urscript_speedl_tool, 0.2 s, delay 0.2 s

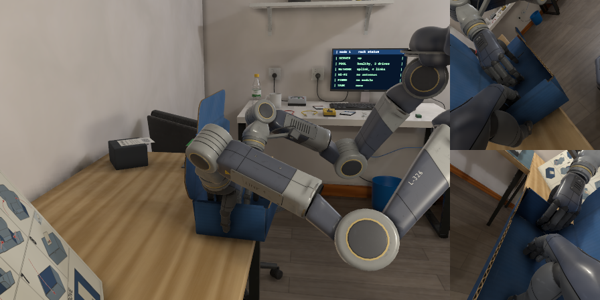R 59 422 989, -1 100 0, -39 -1 -92, 75, tips 15 1 125, 21 92 125, 4 92 125, -12 92 122, -28 93 107. L -1 410 833, -7 100 2, -25 0 -97, 13, tips 15 -42 122, 21 -70 124, 4 -71 124, -12 -71 121, -27 -74 109. Base. Camera 1238, 0 27 96, 100 1 0

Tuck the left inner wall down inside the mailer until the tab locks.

speedl(in_tool([0.000, 0.000, 0.000, 0.00, 0.00, 0.00]), a=5) # right
rq_move(44) # right
set_thumb([0.000, 0.006, 0.000]) # right
set_index([0.000, 0.000, 0.000]) # right
set_middle([0.000, 0.000, 0.000]) # right
set_ring([0.000, 0.000, 0.000]) # right
set_little([0.000, 0.000, 0.000]) # right
speedl(in_tool([-0.002, -0.002, -0.003, 0.00, 0.00, 0.00]), a=5) # left
rq_move(254) # left
set_thumb([0.001, -0.006, -0.001]) # left
set_index([0.000, 0.000, 0.000]) # left
set_middle([0.000, 0.006, 0.000]) # left
set_ring([0.001, 0.011, 0.001]) # left
set_little([0.000, 0.000, 0.000]) # left
set_base([0.000, 0.000, 0.00])
